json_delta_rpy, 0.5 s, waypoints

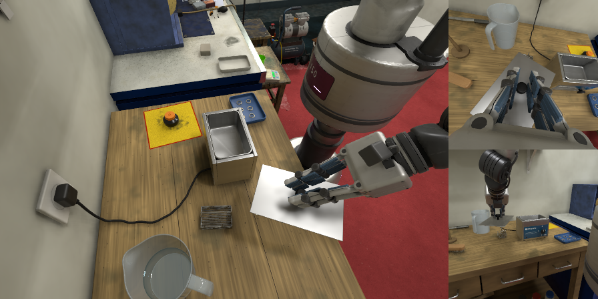R 407 397 199, 71 -12 -69, -16 -99 1, 22. Camera 588 541 595, -12 -56 -82, -98 21 0

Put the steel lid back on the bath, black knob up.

{"arm": {"position": {"x": 55.7, "y": -133.3, "z": 0.6}, "rotation": {"roll": 0.3, "pitch": 0.1, "yaw": -35.7}, "grip": 0.00}}
